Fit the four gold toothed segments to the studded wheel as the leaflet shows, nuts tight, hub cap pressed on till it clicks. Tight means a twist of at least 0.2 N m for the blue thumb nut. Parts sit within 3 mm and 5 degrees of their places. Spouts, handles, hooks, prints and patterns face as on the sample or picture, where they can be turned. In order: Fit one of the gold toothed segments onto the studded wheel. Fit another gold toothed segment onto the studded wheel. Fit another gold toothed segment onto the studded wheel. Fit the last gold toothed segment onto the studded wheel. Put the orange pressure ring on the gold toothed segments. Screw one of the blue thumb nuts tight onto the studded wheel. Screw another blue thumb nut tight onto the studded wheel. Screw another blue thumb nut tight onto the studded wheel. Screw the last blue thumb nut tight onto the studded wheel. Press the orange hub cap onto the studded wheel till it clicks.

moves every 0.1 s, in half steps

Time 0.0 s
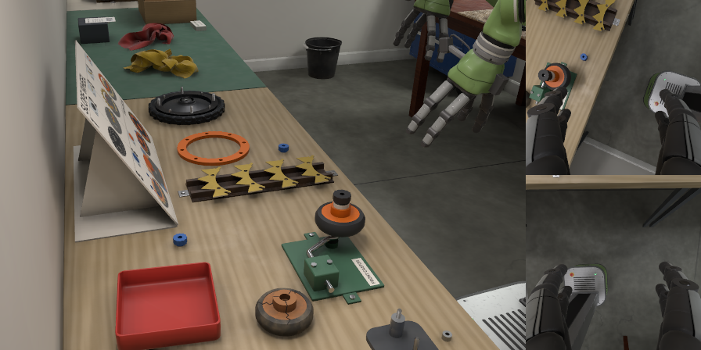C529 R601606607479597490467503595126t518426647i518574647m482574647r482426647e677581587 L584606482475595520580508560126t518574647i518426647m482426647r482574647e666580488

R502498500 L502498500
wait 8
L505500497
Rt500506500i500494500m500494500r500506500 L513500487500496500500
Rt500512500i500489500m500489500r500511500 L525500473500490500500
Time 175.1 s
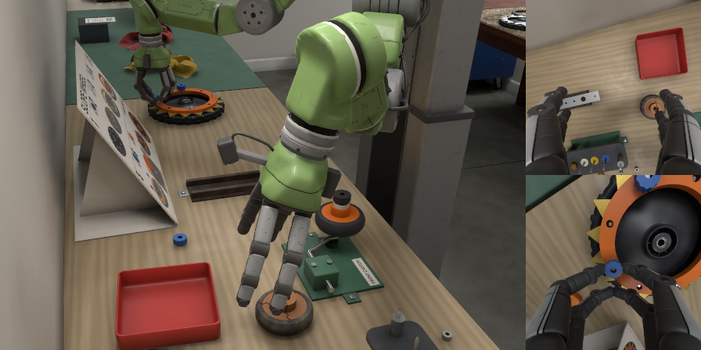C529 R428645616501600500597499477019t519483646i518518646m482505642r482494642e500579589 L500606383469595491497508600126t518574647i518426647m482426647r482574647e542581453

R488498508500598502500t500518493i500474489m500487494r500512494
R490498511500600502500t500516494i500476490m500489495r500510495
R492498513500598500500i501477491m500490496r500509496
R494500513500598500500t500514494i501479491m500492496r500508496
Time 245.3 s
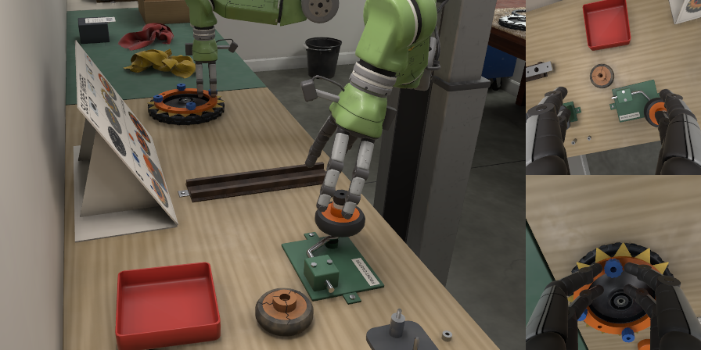C529 R462644631500600500522500402031t519477646i518523647m482523647r482477647e539581627 L525606430469595491497508600126t518574647i518426647m482426647r482574647e567581500

R508498487500398500500
R510500489500398500500
R513500492500400500500
R515500494498398500500
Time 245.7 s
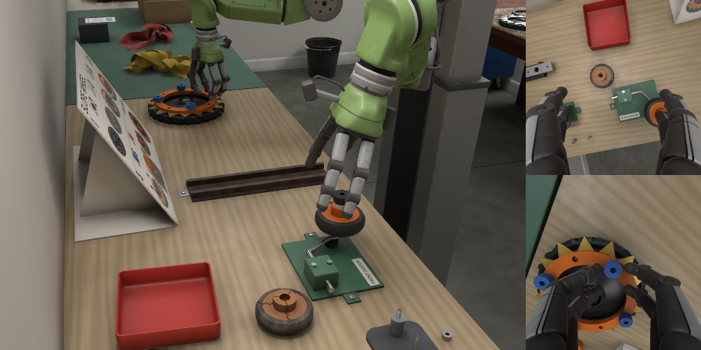C529 R464644628500600500583500445031t519477646i518523647m482523647r482477647e541580627 L525606430469595491497508600126t518574647i518426647m482426647r482574647e567581500

R517500497498398500500
R516500499500400502500
R516500501500400502500
R515498505500398500500
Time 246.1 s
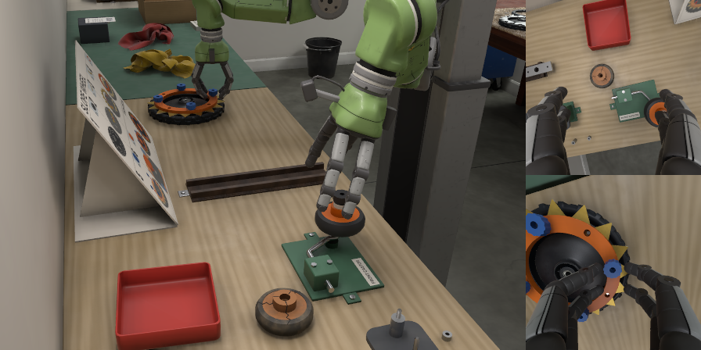C529 R467644627500600500598500518031t519477646i518523647m482523647r482477647e544578627 L525606430469595491497508600126t518574647i518426647m482426647r482574647e567581500

R515498509500398500500
R514500511500400500500
R512500512498398500500e508484499
R510500516498398500500
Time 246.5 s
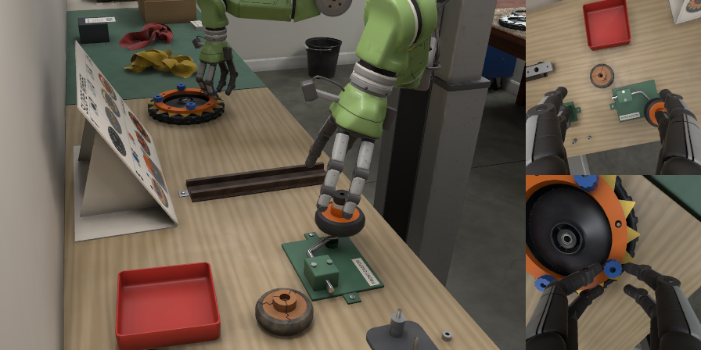C529 R470644629500600500559500581031t519477646i518523647m482523647r482477647e547576627 L525606430469595491497508600126t518574647i518426647m482426647r482574647e567581500

R507500517500400500500t500503500i500496500m500496500r500504500
R505500517500398500500t500504500i500495500m500495500r500505500
R502498514500410502500t500504500i500495500
R503500509500450500500t500499500i500495500m500495500r500505500
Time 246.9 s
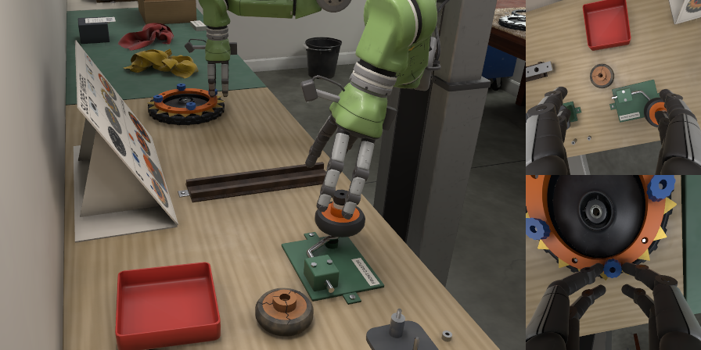C529 R471644632500600500490500599024t519480647i518520647m482519647r482481647e547574627 L525606430469595491497508600126t518574647i518426647m482426647r482574647e567581500

Rt500504499i500494498m500494498r500506498
R502500502500498500500t500514495i500481492m500482492r500518492
Rt500523490i500469484m500472485r500528485
Rt500523489i500467482m500473485r500527485
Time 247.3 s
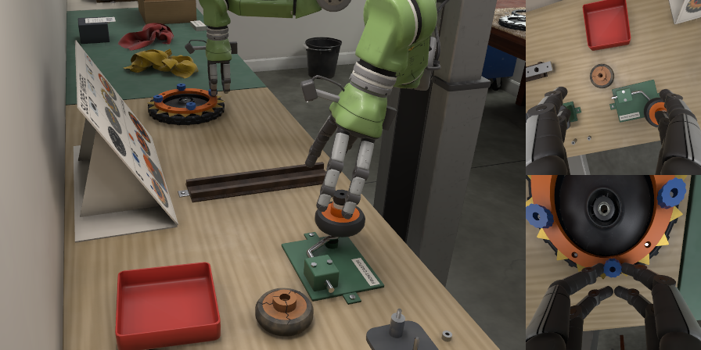C529 R471644632501600500483500599020t519482646i518517646m482506641r482494641e547573627 L525606430469595491497508600126t518574647i518426647m482426647r482574647e567581500

R500498500500514500500t500525489i500465482m500479489r500521489
R501498494500554500500
R500498488500590500500t500524489i500466482
R496498485500604500500t500523489i500467483m500481489r500519489
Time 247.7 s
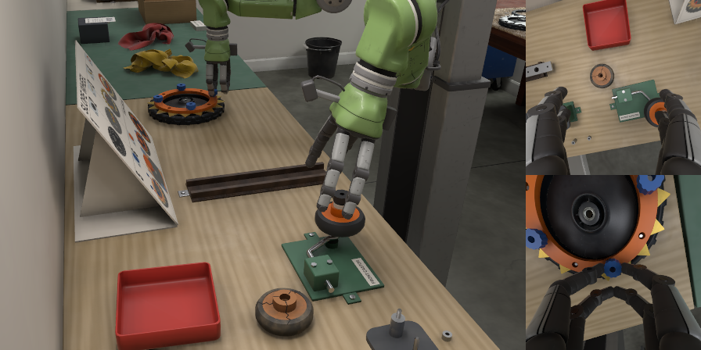C529 R471644631501600500519500598019t519482646i518517646m482505642r482495642e547575627 L525606430469595491497508600126t518574647i518426647m482426647r482574647e567581500

R494498487500608500500t500521490i500470485m500484491r500516491
R491498490500608500500t500519492i500473487m500486493r500514493
R487500492502608500500t500518493i500474488m500488494r500512494
R487500494502608500500i500475489
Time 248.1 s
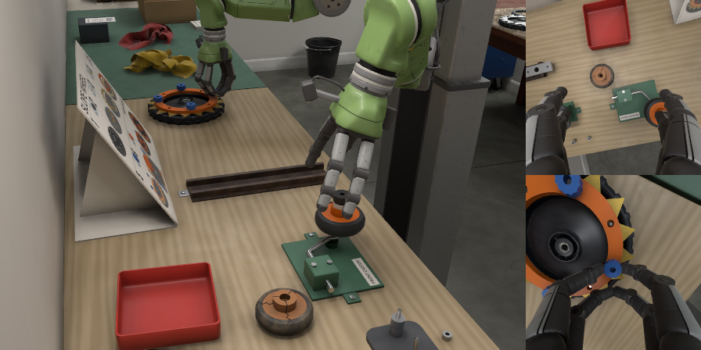C529 R469645628501600500584499554019t518482646i518517646m482505642r482495642e545577627 L525606430469595491497508600126t518574647i518426647m482426647r482574647e567581500

R486498498500608500500t500517494i500476490m500489495r500511495
R486498502500608500500t500516493i500477490m500490495r500510495
R485500506500608500500t500515494i500479491m500492496r500508496
R487500508500608500500t500513495i500481492m500494497r500506497
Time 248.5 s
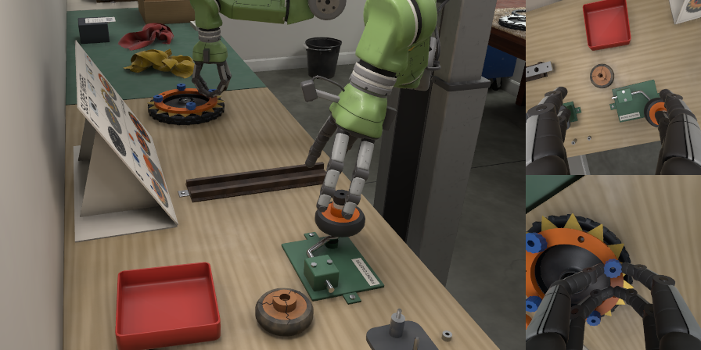C529 R465644627501600499597499476019t518482646i518517646m482506642r482494642e542579627 L525606430469595491497508600126t518574647i518426647m482426647r482574647e567581500

R488500510500606500500i500482493m500495498r500505498
R490500512502606500500t501512495i500483493
R491500515500608500500t501512496m500496498r500504498
R495500517500608500500t501511496i500483494
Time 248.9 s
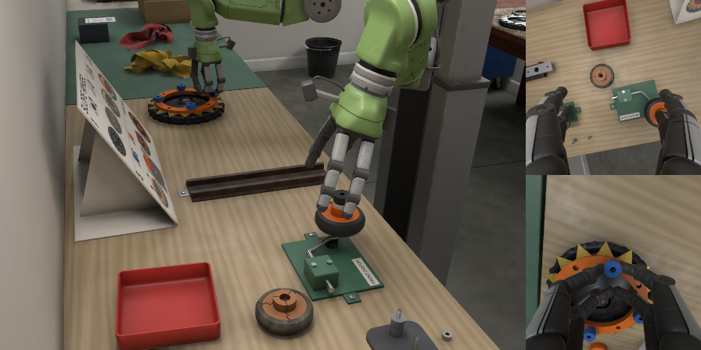C529 R463644629500600500559500419020t518482646i518518646m482506643r482494643e540581627 L525606430469595491497508600126t518574647i518426647m482426647r482574647e567581500

R499500520500608498500t500511496
R501500518500608498500i500484494
R505500519500606500500
R509500518500606500500m500496499r500504499
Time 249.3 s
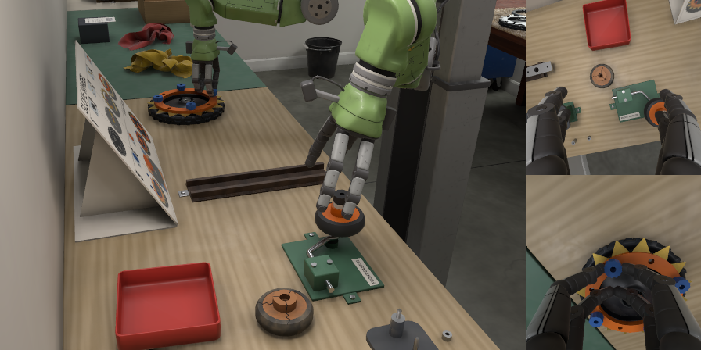C529 R462645633500600500472500404020t518482646i518518647m482506642r482494642e539582627 L525606430469595491497508600126t518574647i518426647m482426647r482574647e567581500

R511500516500608500500t500510496
R514500514500608500500m500497499r500503499
R514500511500608500500t500509497i499485495
R517500509500606498500i499485495m500498499r500502499
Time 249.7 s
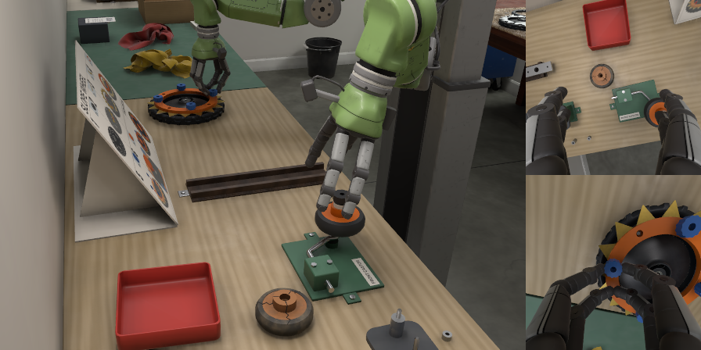C529 R464645635500600499411500454020t518482646i518518647m482507643r482494643e541584628 L525606430469595491497508600126t518574647i518426647m482426647r482574647e567581500

R517500505500608498500i499486495
R518500501500608498500t501508497i499486495m500499499r500501499
R516500501502596500500t500505498i499491497
R512500500500566500500t500501500i500498500m500499500r500501500
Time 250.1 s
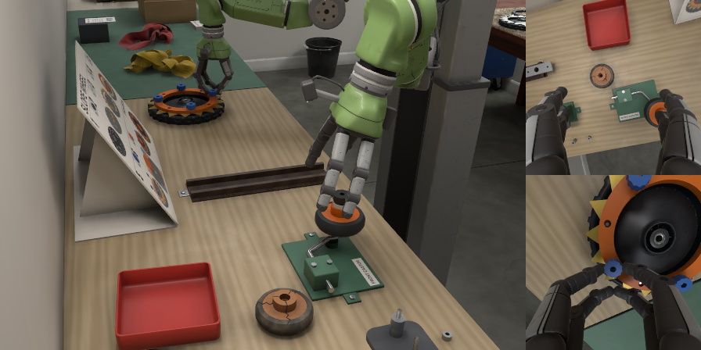C529 R468645636500600500404500529020t518482647i518518647m482507643r482493643e544585627 L525606430469595491497508600126t518574647i518426647m482426647r482574647e567581500

R508500499500536500500t499500500i500501500m500501500r500499500
R504500501500516500500t500499500i500502500
Rt500498500i500502500m500502500r500498500
Rt500497499i500502499m500503500r500497500
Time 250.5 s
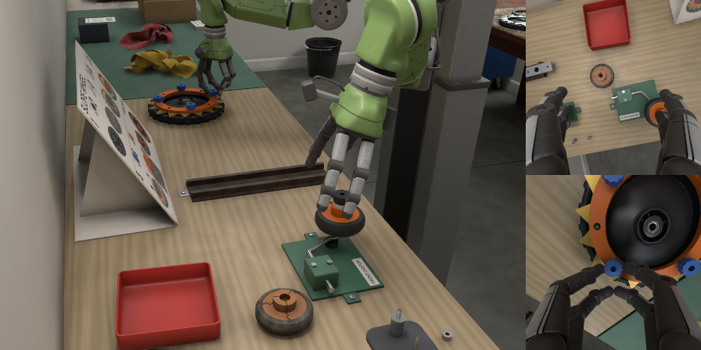C529 R469645635500600500411500545025t518480647i518521647m482508643r482492643e545585627 L525606430469595491497508600126t518574647i518426647m482426647r482574647e567581500

Rt500495500i500504500m500510502r500490502
Rt500497500i500503500m500512503r500488503
Ri500502500m500511503r500489503
R498498502500480500500m500507502r500492502
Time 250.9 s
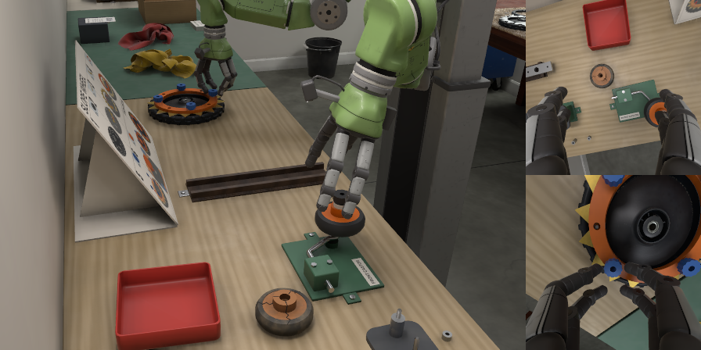C529 R468645636500600500411500545031t518476647i518524647m482517645r482483645e545585627 L525606430469595491497508600126t518574647i518426647m482426647r482574647e567581500

R493500505500440500500m500504501
R487500504500410500500
R486500502500400500500m500502500e484486501
R486498500500400500500r500499500
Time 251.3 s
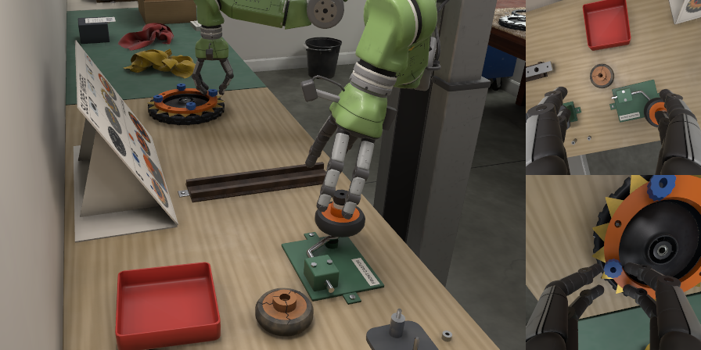C529 R466645636501600500401501488032t518476647i518524647m482522647r482477646e542584627 L525606430469595491497508600126t518574647i518426647m482426647r482574647e567581500

R488498498498400500500
R487498494498398502500
R489500492500398502500
R491500490500398500500
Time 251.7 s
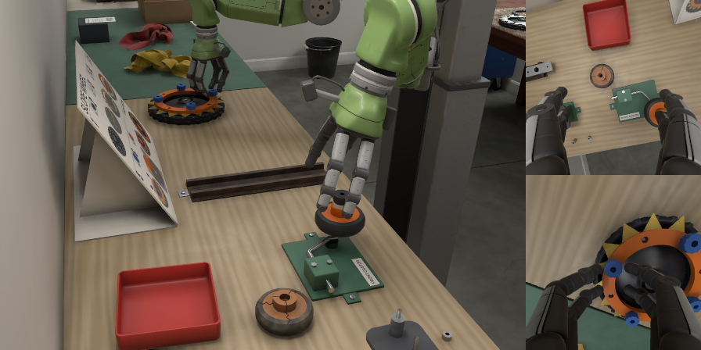C529 R463645634500600500436500423032t518476647i518524647m482523646r482477647e540582628 L525606430469595491497508600126t518574647i518426647m482426647r482574647e567581500

R496500487500398500500
R496498485500400502500
R500498486500400500500
R504498487498398500500
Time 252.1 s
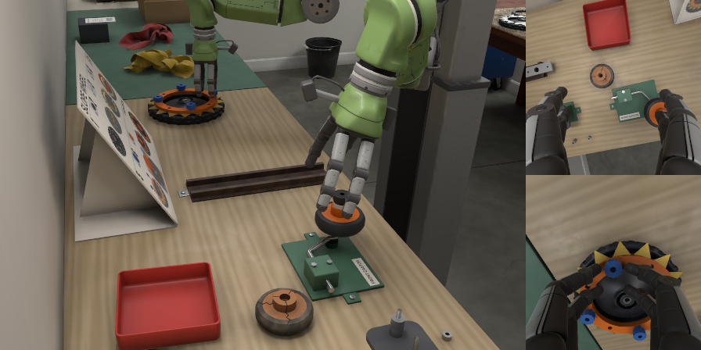C529 R462644631500600500507500400032t518476647i518524647m482523646r482477647e539581627 L525606430469595491497508600126t518574647i518426647m482426647r482574647e567581500

R508500487498398500500
R508500489500400502500
R510500489500398500500
R513500492500398500500
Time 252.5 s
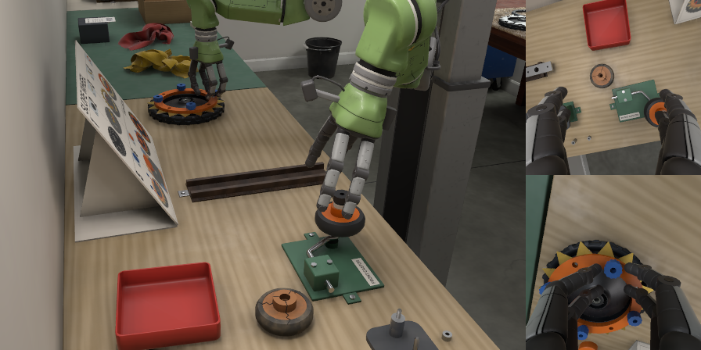C529 R464645628501600500574500433032t518476647i518524647m482523646r482477647e540580627 L525606430469595491497508600126t518574647i518426647m482426647r482574647e567581500

R515498494498400500500
R517500497498398500500
R516500499500398502500
R518500503500400502500
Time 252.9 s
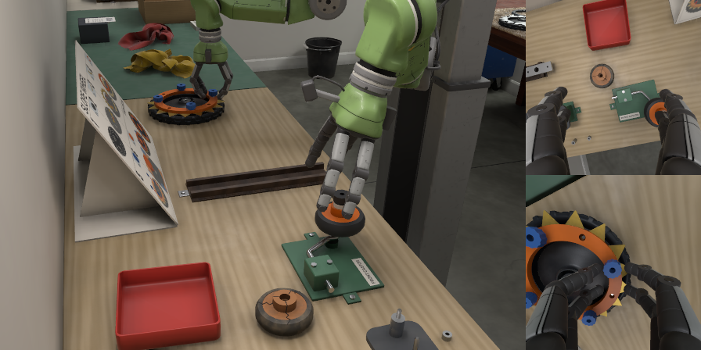C529 R467645627500600500600500503032t518476647i518524647m482523646r482477647e543578627 L525606430469595491497508600126t518574647i518426647m482426647r482574647e567581500

R515498507500398500500
R515498509500398500500
R514500511500400500500
R512500514498398500500
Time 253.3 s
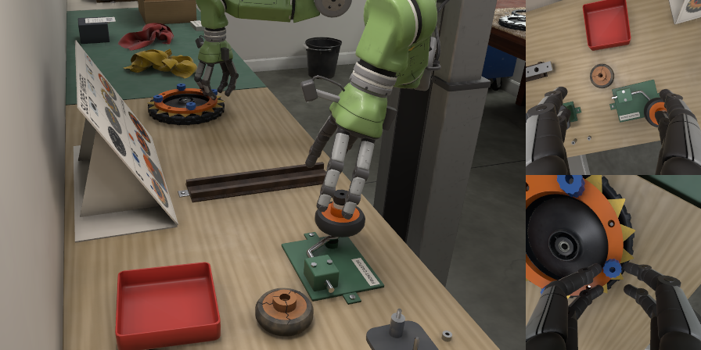C529 R470645628500600500571500571032t518476647i518524647m482523646r482477647e546577627 L525606430469595491497508600126t518574647i518426647m482426647r482574647e567581500

R508500515498398500500
R508500515500398500500t501505500i500495500m500495500r500505500e504484501
R503500517500398502500
R502500514500418500500t500505500i500495500
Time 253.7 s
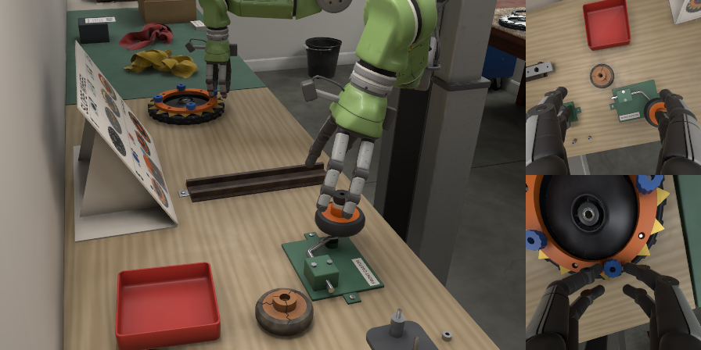C529 R471645631500600500501500600026t519479647i518521647m482521646r482480647e547574627 L525606430469595491497508600126t518574647i518426647m482426647r482574647e567581500

R503500509500458500500t500501500i500495500m500495500r500504500
Rt500506498i500491497m500492497r500508497
Rt500516493i500478490m500480491r500521491
Rt500524488i500468482m500470483r500530483
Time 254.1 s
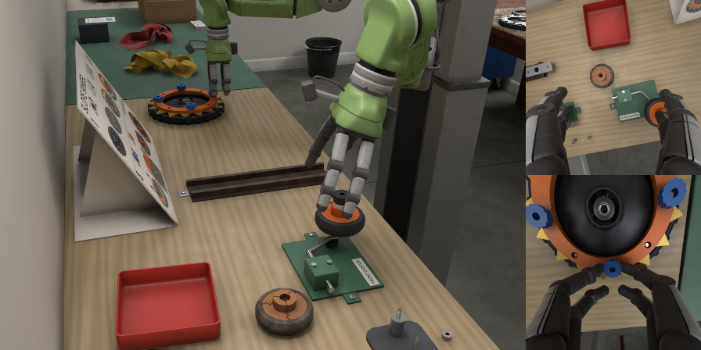C529 R471645632500600500483500599020t519481646i518518646m482511644r482489644e547574627 L525606430469595491497508600126t518574647i518426647m482426647r482574647e567581500

R500498498500520500500t500524488i500467482m500475486r500525486
R501498492500562500500t500525488i500466482m500480489r500520489
R500498488500596500500
R496498485500608500500
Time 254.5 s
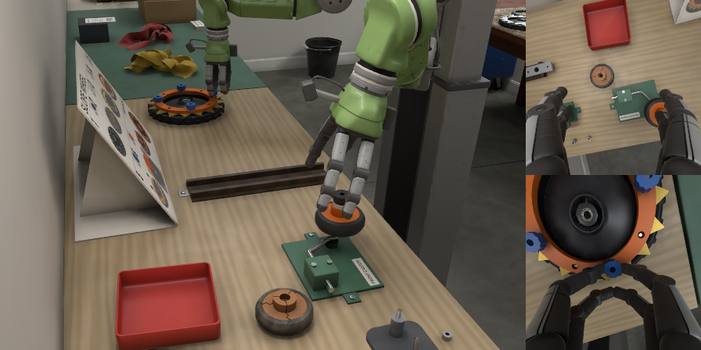C529 R471645630501600500523500597019t519482646i518517646m482505641r482495641e547575627 L525606430469595491497508600126t518574647i518426647m482426647r482574647e567581500

R492498487500608500500
R491498490500606500500
R489498492500608500500t500524489i500467483m500482490r500519490
R487498496502608500500
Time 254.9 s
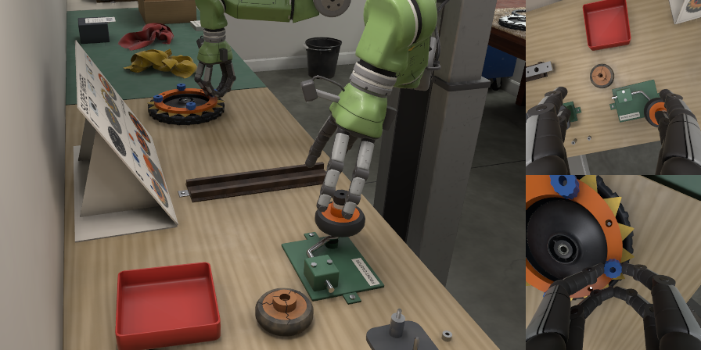C529 R469645627501600499586500550019t518482646i518517646m482505641r482495641e545577627 L525606430469595491497508600126t518574647i518426647m482426647r482574647e567581500

R486498498502608500500t500523490i500469484m500482491r500518490
R486498502500608500500t500522490m500483491r500517490
R485498506500608500500t500521491i500470486m500484492r500516492
R487498508500608500500t500520491i500472486m500485492r500514492
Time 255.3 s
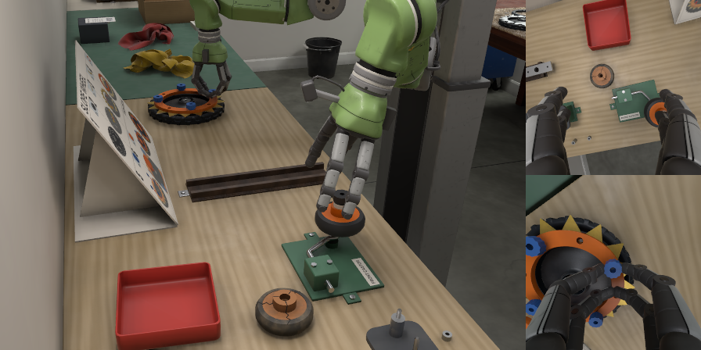C529 R465645627501600500596499472019t518483646i518517646m482506642r482495642e542579627 L525606430469595491497508600126t518574647i518426647m482426647r482574647e567581500

R488498510500608500500t500519492i500473487m500486493r500513493
R489498514500606500500i500474488m500488494r500512494
R493498515500608500500t501518493
R495498517502608500500t501517493i500475488m500489494r500511494
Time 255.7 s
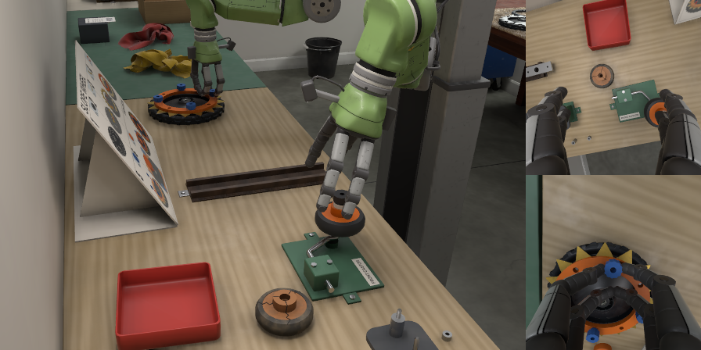C529 R462645629500600499546499411019t518482646i518518646m482506642r482495642e540581627 L525606430469595491497508600126t518574647i518426647m482426647r482574647e567581500

R499498518500606498500i500476489m500489495r500510495
R503498519500608498500t500516494i500477490m500491496
R505498519500608500500t500515494i500478491r500508496
R509498518500608500500m500492496
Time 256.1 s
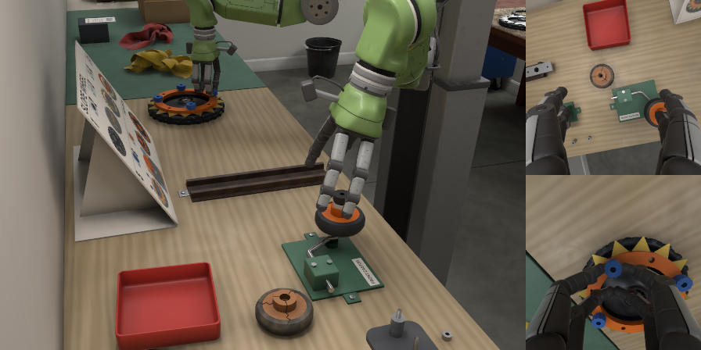C529 R462645633500600499468500405019t518483646i518518646m482506642r482495642e539582627 L525606430469595491497508600126t518574647i518426647m482426647r482574647e567581500

R511498516500606500500t500514495i500480492m500493497r500506497
R514500513500606498500t500512495i500481492m500494497r500505497
R516500511500608498500t500512496i500482493m500495498r500504498
R517498509500608500500t500511496i500483493m500497498
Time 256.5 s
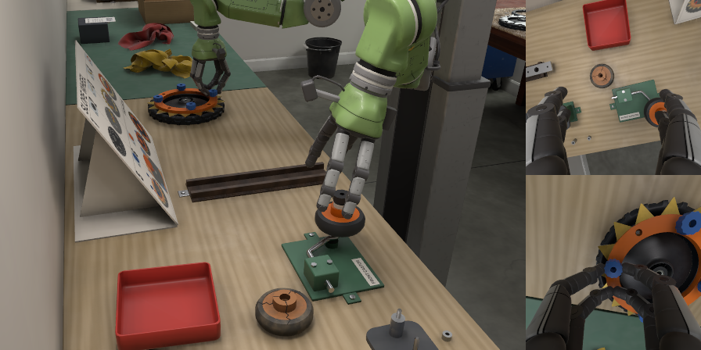C529 R465645636500600499410500457020t518483646i518518647m482506642r482494642e541584628 L525606430469595491497508600126t518574647i518426647m482426647r482574647e567581500

R517498505500606500500m500497499r500504499
R518500501500606498500t500511496i500484494r500503499
R516500499500592498500t500506498i500491497m500498499r500502499
R510498500500562500500t500501500i500499500m500499500r500500499
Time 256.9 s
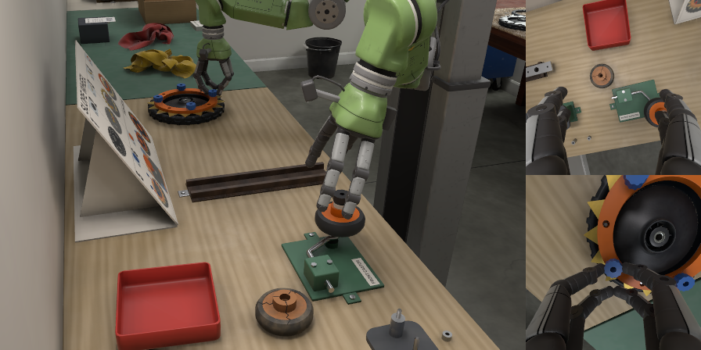C529 R468645636501600500405501532020t518482647i518518647m482507643r482494643e544585627 L525606430469595491497508600126t518574647i518426647m482426647r482574647e567581500

R506500501500532500500t500499500i500501500m500501500r500499500
Rt500499500i500502500r500498500
Rt500498500i500502500m500502500r500498500
Rt500497500i500502500m500503500r500497500
